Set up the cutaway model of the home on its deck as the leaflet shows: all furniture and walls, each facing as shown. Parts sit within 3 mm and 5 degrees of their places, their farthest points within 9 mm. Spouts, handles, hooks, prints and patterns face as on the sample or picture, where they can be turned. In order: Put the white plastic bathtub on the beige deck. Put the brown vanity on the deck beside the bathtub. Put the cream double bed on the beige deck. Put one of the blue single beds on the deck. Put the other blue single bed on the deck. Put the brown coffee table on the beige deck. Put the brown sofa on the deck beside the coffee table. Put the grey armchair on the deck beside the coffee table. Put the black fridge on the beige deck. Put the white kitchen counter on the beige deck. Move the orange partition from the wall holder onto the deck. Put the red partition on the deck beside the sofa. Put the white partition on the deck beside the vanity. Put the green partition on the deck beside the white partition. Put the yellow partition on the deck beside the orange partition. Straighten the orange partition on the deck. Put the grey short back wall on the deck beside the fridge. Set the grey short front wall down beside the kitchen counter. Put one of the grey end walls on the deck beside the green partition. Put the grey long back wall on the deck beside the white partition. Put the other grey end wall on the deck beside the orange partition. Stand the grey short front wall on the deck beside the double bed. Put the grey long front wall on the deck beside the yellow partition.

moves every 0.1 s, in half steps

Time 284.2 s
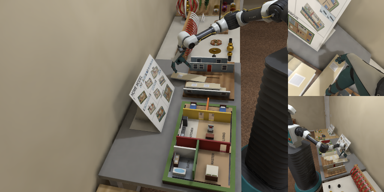C539 R538743621540591488412542524092t515493625i523600625m507600625r490540566l478539560e619668627

hold
hold
hold
R503496501502516503500
R504498502503530508500
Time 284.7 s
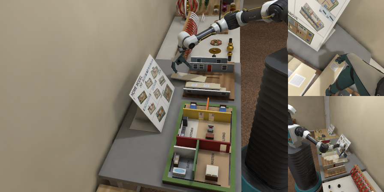C539 R538743621539591487413541527092t515493625i523600625m507600625r490540566l478539560e619667627

R505500504504538509500
R506500505504540509500
R505500504506540508500
R505500504506538508500
